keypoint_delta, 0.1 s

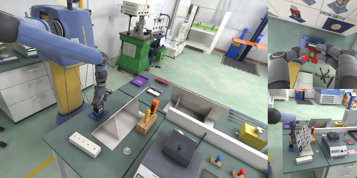R -134 712 777, 1 100 1, -40 1 -92, 20, tips 0 -21 158, 15 20 160, -15 23 160. Base. Camera 826, 9 57 82, 99 -15 0

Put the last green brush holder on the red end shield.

R500498501498500495502500503t500500500i500500500m500498500 B500500500
